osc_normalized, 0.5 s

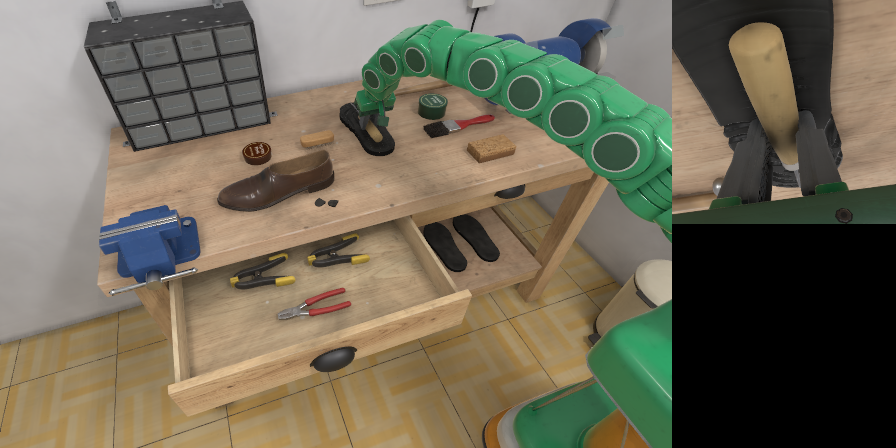R 886 374 917, 41 0 -91, 0 100 0, 23. Camera -43 767 1557, 66 -20 -72, -32 -95 -3

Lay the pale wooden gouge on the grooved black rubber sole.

[-0.006, -0.004, 0.001, 0.000, 0.000, 0.000, 0.10]
